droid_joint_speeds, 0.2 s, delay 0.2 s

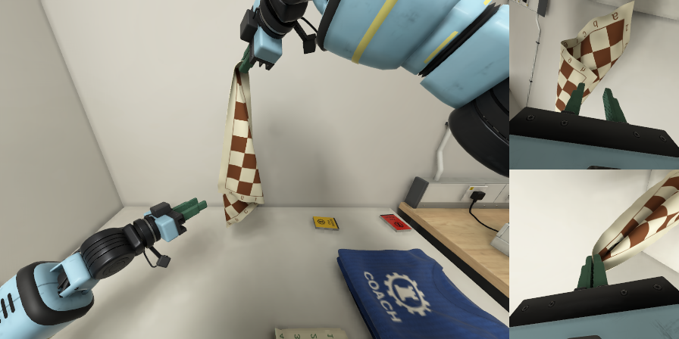R joints 140 6 -80 50 90 -63 -54, 632 25 1495, 75 46 -47, -52 -2 -85, 2. L joints 47 49 -33 122 36 -25 37, 549 164 1143, 79 -61 -2, 60 77 -21, 35. Torso joints 485. Base. Head 0 25. Camera 147 0 1441, 91 0 -42, 0 -100 0

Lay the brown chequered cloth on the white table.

[0.00, 0.00, 0.00, 0.00, 0.00, 0.00, 0.00, 1.00, 0.03, 0.07, -0.13, -0.05, -0.09, 0.25, -0.24, 0.68, 0.000, 0.000, 0.000, 0.00, 0.00, 0.00]
